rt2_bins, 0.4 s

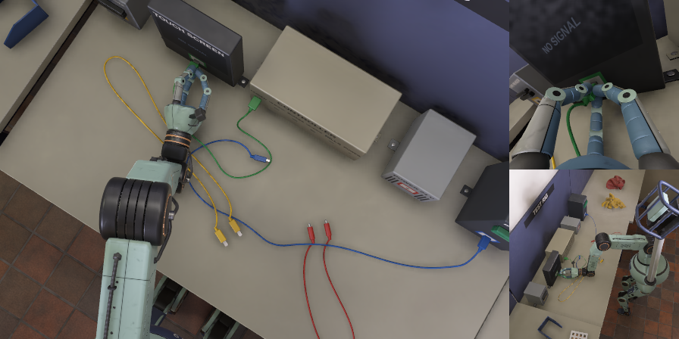R 618 297 52, 94 34 -5, 12 -44 -89, 3, tips 0 -11 146, 5 3 144, -6 9 146. Base. Camera 391 -10 1184, 10 6 -99, 54 -84 0

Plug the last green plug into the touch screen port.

0 129 128 128 133 128 126 203 128 128 128 128 128 128 128 128 128 128 128 128
